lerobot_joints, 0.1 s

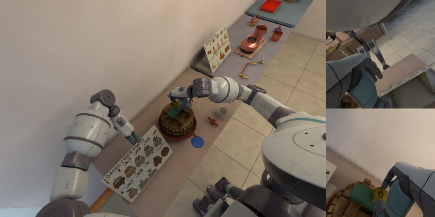R joints 67 38 -42 130 38 -101 50, 612 -98 330, 1 0 -100, 99 17 1, 20, tips 24 30 134, 25 85 136, 9 56 79. L joints 114 47 -95 93 124 -108 -120, 620 252 352, -1 0 -100, 98 17 -1, 61, tips 22 -17 153, 30 -99 155, 6 -99 155. Torso joints 493. Base. Camera 244 264 1104, 44 -30 -85, -64 -77 -6
{"right_j1.pos": 66.7, "right_j2.pos": 38.4, "right_j3.pos": -42.3, "right_j4.pos": 130.4, "right_j5.pos": 38.3, "right_j6.pos": -100.7, "right_j7.pos": 49.6, "right_grip.pos": 17, "right_thumb_x.pos": 24.2, "right_thumb_y.pos": 30.2, "right_thumb_z.pos": 134.1, "right_index_x.pos": 25.1, "right_index_y.pos": 85.4, "right_index_z.pos": 136.0, "right_middle_x.pos": 8.6, "right_middle_y.pos": 55.6, "right_middle_z.pos": 78.7, "left_j1.pos": 114.3, "left_j2.pos": 47.3, "left_j3.pos": -95.0, "left_j4.pos": 92.9, "left_j5.pos": 123.5, "left_j6.pos": -107.8, "left_j7.pos": -120.1, "left_grip.pos": 51, "left_thumb_x.pos": 21.7, "left_thumb_y.pos": -17.1, "left_thumb_z.pos": 153.4, "left_index_x.pos": 30.4, "left_index_y.pos": -98.6, "left_index_z.pos": 154.6, "left_middle_x.pos": 5.9, "left_middle_y.pos": -98.7, "left_middle_z.pos": 154.7, "t1.pos": 492.5, "forward.pos": 0.0, "left.pos": 0.0, "turn_left.pos": 0.0}

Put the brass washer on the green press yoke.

{"right_j1.pos": 66.2, "right_j2.pos": 38.5, "right_j3.pos": -42.7, "right_j4.pos": 130.1, "right_j5.pos": 37.8, "right_j6.pos": -100.1, "right_j7.pos": 49.3, "right_grip.pos": 5, "right_thumb_x.pos": 24.7, "right_thumb_y.pos": 50.8, "right_thumb_z.pos": 124.4, "right_index_x.pos": 28.3, "right_index_y.pos": 65.4, "right_index_z.pos": 127.0, "right_middle_x.pos": 8.6, "right_middle_y.pos": 55.7, "right_middle_z.pos": 78.6, "left_j1.pos": 114.3, "left_j2.pos": 47.3, "left_j3.pos": -95.0, "left_j4.pos": 92.9, "left_j5.pos": 123.5, "left_j6.pos": -107.8, "left_j7.pos": -120.1, "left_grip.pos": 52, "left_thumb_x.pos": 21.8, "left_thumb_y.pos": -17.3, "left_thumb_z.pos": 153.4, "left_index_x.pos": 30.3, "left_index_y.pos": -99.0, "left_index_z.pos": 154.4, "left_middle_x.pos": 6.0, "left_middle_y.pos": -98.8, "left_middle_z.pos": 154.6, "t1.pos": 492.6, "forward.pos": 0.1, "left.pos": 0.0, "turn_left.pos": 0.0}
